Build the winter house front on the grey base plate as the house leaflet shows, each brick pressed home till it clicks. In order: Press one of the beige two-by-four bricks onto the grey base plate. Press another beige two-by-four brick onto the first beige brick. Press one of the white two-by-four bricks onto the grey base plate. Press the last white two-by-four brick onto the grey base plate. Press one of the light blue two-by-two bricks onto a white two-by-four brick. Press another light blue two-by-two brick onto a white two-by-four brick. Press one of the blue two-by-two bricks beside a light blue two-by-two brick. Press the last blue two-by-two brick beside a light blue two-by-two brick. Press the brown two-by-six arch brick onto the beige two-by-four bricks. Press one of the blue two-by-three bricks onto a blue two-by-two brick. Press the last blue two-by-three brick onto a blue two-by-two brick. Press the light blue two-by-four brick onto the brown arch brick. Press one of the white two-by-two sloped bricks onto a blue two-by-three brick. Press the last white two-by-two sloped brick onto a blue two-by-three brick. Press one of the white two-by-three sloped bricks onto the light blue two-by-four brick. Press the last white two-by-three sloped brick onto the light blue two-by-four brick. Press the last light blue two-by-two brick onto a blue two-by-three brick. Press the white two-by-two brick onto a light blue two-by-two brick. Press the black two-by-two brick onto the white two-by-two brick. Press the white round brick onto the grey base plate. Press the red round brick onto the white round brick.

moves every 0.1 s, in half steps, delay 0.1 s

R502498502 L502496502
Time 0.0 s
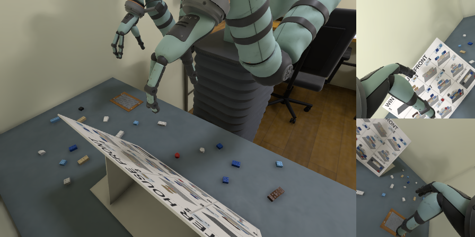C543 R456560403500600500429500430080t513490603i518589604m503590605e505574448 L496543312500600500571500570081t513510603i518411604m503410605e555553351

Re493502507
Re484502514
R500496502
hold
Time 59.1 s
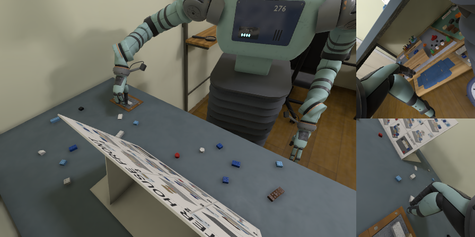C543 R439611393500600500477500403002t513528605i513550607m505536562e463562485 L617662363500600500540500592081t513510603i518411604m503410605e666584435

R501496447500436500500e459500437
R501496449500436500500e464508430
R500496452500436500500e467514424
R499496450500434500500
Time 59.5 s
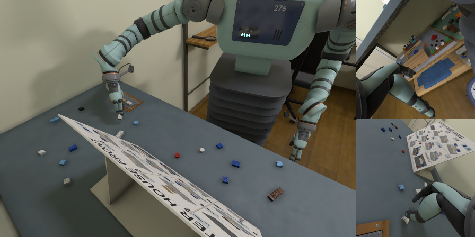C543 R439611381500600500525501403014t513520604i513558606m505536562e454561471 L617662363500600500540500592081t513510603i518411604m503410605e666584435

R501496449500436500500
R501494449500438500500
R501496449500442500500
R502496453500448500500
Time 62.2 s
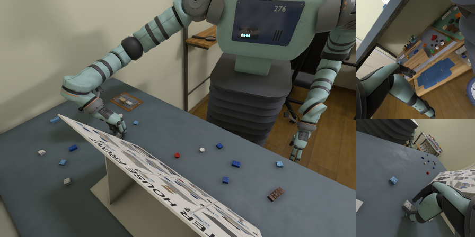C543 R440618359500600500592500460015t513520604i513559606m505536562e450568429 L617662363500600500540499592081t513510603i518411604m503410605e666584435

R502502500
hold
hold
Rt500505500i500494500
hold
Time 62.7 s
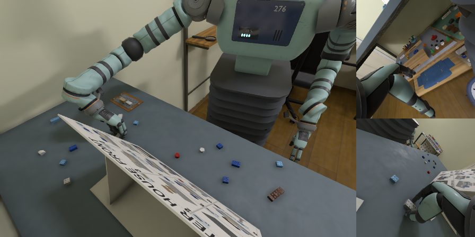C543 R440619358500600500592500460015t513520604i513558606m505536562e450568429 L617662362500600500540499592081t513510603i518411604m503410605e666584435

Ri500494500
Rt500504500i500493500
Rt500503500i501494500
Rt500504500
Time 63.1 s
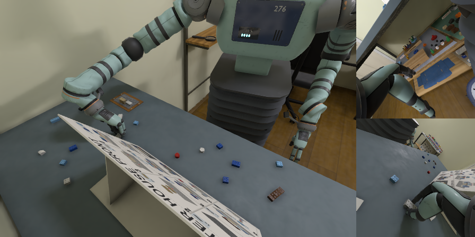C543 R440619358500600500592500460006t513525604i513551606m505536562e450568429 L617662362500600500540499592081t513510603i518411604m503410605e666584435

Rt500504499i501494498
Rt500509497i501490496m500500498
Rt501514495i502486494m500500497
hold
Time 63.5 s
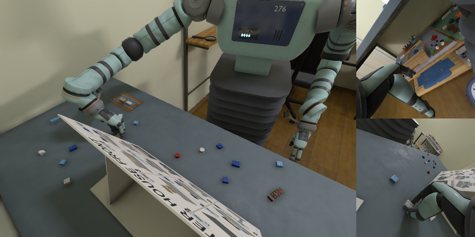C543 R440619358500600500592500460005t513525604i513549606m505536561e450568429 L617662362500600500540499592081t513510603i518411604m503410605e666584435

Rt502515495i503486495m500500497
Ri502486495
Rt502513496m500500497
hold
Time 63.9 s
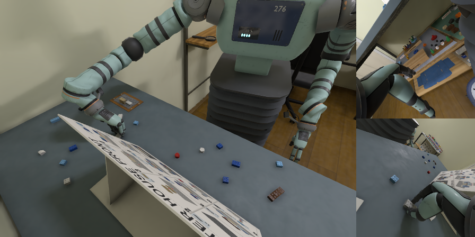C543 R440619358500600500592500460004t513526604i513549606m505537558e450568429 L617662362500600500540499592081t513510603i518411604m503410605e666584435

hold
R502484502m500500498
R503468504
R501452508500506500500
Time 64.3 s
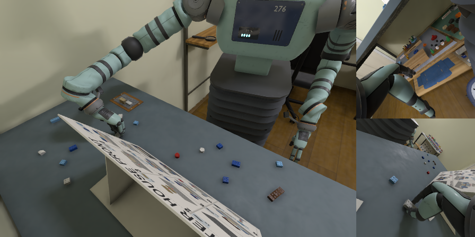C543 R440617359500600500592500460004t513526604i513549606m505537556e450568429 L617662362500600500540499592081t513510603i518411604m503410605e666584435

R498442514500516500500m500500498
R494446533500534500500
R491458552500548500500
R487474564500558498500m500501499
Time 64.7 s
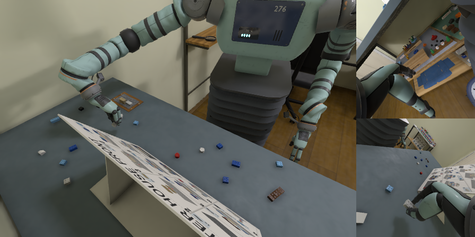C543 R439607364499600500582501443004t513526604i513549606m505537554e447563438 L617662362500600501540499592081t513510603i518411604m503410605e666584435

R485490571500564498500e517486609
R485498571500564500500
R485498569500564500500
R487498566500564500500
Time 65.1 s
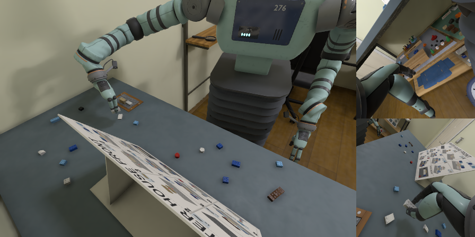C543 R435605379500600500547500412004t513526604i513549606m505538553e449558462 L617662363500600500540499592081t513510603i518411604m503410605e666584435

R487496566500566500500
R487498566500566500500e539480578
R485498567500564500500
R485498567500564500500
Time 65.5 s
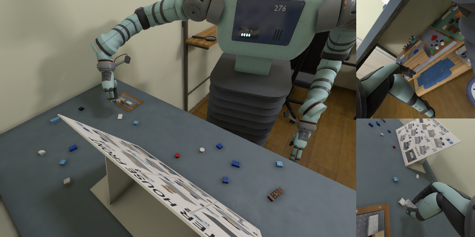C543 R431605393500600500498500400004t513526604i513549606m505538553e456552481 L617662363500600500540499592081t513510603i518411604m503410605e666584435

R487498566500562500500
R487500564500558500500
R486504558500552500500e543516537
R488516548502546500500
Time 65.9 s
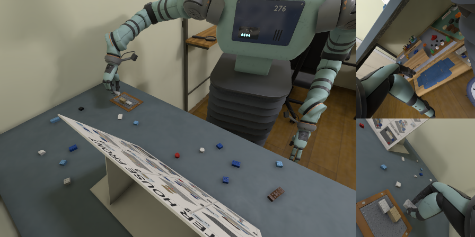C543 R427605408500600499454499411004t513526604i513549606m505538553e466550494 L617662363500600500540500592081t513510603i518411604m503410605e666584435

R493532537502538500500
R497540523500522500500
R500540512500508500500
R501534504
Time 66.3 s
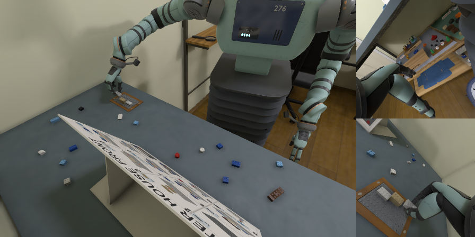C543 R425612415500600499435500424004t513526604i513549606m505538553e473557498 L617662363500600500540500592081t513510603i518411604m503410605e666584435

R500524500
R500514500
R502506500
R502502498
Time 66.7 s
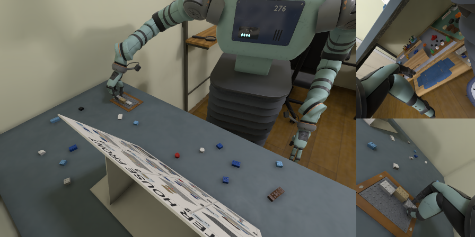C543 R425618416500600500435500424004t513526604i513549606m505538553e474560497 L617662363500600500540500592081t513510603i518411604m503410605e666584435

hold
hold
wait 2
R507498495502498500500
R511498492502496500500
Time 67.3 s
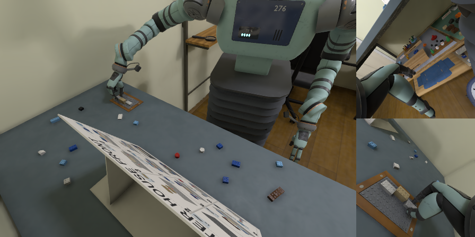C543 R425618416500600500435500424005t513526604i513549606m505538553e474561497 L617662363500600500540500592081t513510603i518411604m503410605e666584435

R510498497
R506498503
R507498505
R505498505
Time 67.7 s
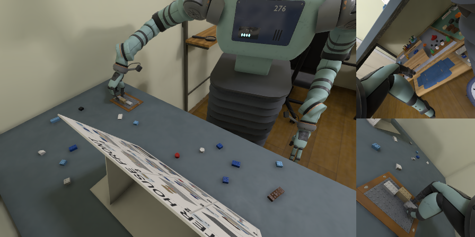C543 R427618415500600500436500423004t513526604i513549606m505538553e474561497 L617662363500600500540500592081t513510603i518411604m503410605e666584435

R505498505
hold
R505498503500500500500
hold
Rt500511497i503483494
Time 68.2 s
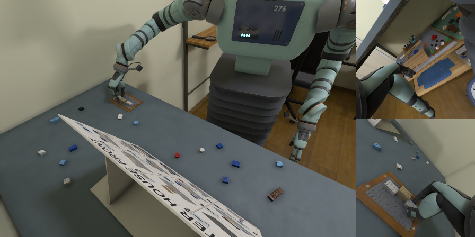C543 R427618416500600500436500423004t513528604i513551606m505538553e475560498 L617662363500600500540499592081t513510603i518411604m503410605e666584435

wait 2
R500498500t500508498i503485495
R498500498t500507498i502486496
R498502498t500506498i502488496
hold
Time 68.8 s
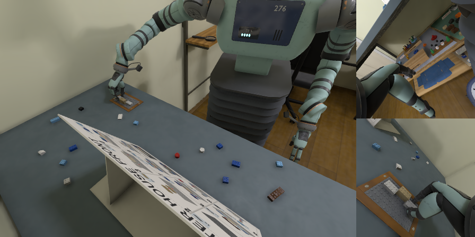C543 R427618416500600500436500423004t513527604i513550606m505538553e475560497 L617662363500600500540500592081t513510603i518411604m503410605e666584435

R500498500t500507498i502491497
R500496500t500505499i501493498
Rt500502500i500498500
Rt500499500i499500500
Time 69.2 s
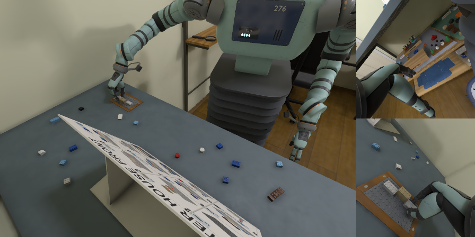C543 R426618415500600500436500423006t513525605i514550606m505538553e474560497 L617662363500600500540500592081t513510603i518411604m503410605e666584435

Rt500499500i499501500
Rt500498500i500502500
Rt500498500
Rt500496500i500504500
Rt500498500i499504499m500500501
Rt500500499m500498503
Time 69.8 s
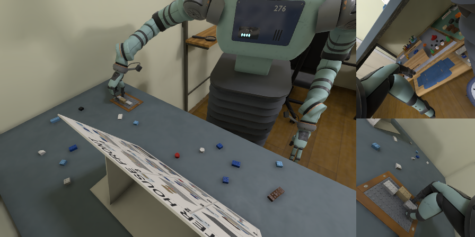C543 R426618416500600500436500423011t513522605i513554606m505538553e474560497 L617662363500600500540500592081t513510603i518411604m503410605e666584435

Rt500501500m500499503
R502494500t500501500m500499506
R502488500m500500505
R502482500i500499500
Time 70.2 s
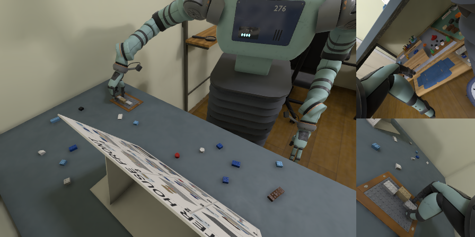C543 R426618416500600500436500423011t513523605i512556605m505536558e474560497 L617662363500600500540500592081t513510603i518411604m503410605e666584435

R504482501m500501503
R507486505m500500502
Rm500500502
hold
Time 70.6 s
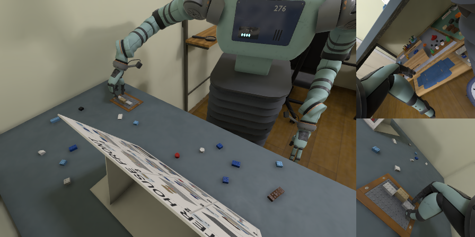C543 R427615417500600500436500423011t513523605i512556605m505536561e475558499 L617662363500600500540500592081t513510603i518411604m503410605e666584435

Rt500503500i501496500
Rt500505500i501494500
Rt500505500
Rt499505500i500494500
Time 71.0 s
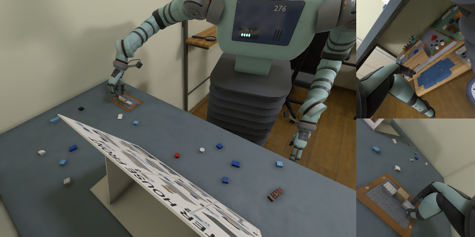C543 R427615417500600500436500423005t513526605i513552606m505536562e475558499 L617662363500600500540500592081t513510603i518411604m503410605e666584435

Rt499505500i500494500
Rt500505500i501494500
Rt500505500i501494499
Rt500505500
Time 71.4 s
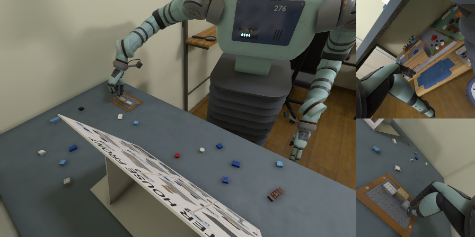C543 R427615417500600500436500423000t512531605i514545606m505536562e475558499 L617662363500600500540500592081t513510603i518411604m503410605e666584435

Rt500504500
R502498500t501505498i501495498m500500499
R502502500m500500498
R500506500m500500497
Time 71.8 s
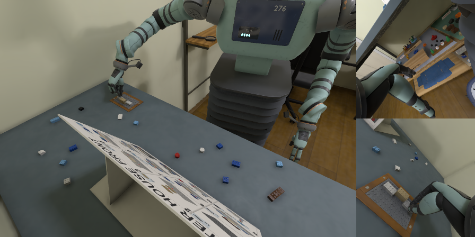C543 R427615417500600500436500423000t513534605i514543605m505536562e475558499 L617662363500600500540500592081t513510603i518411604m503410605e666584435

R500510498
R500512498m500500498
R500518500t500507498i500495499m500500498
R500524500m500500498
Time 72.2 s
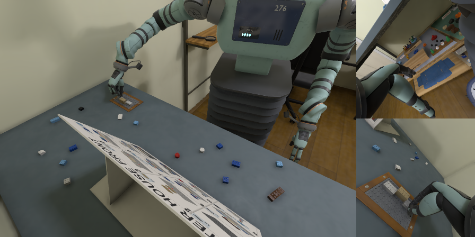C543 R427616416500600500436499423000t513533604i515541604m505536559e475559498 L618662363500600500540500592081t513510603i518411604m503410605e666584435

R498530502t501508498m500500498
Rm500500498
Rt502511497i501496498
Rt501511497m500501498
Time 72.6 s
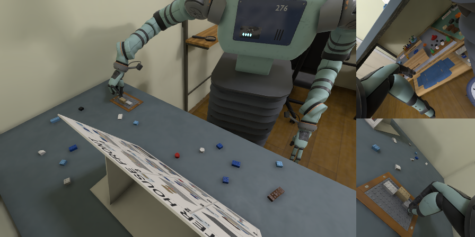C543 R427617416499600499436499423000t512531605i515538604m505536556e475560498 L618663363500600500540500592081t513510603i518411604m503410605e666584435

hold
hold
R503518504
R505508503
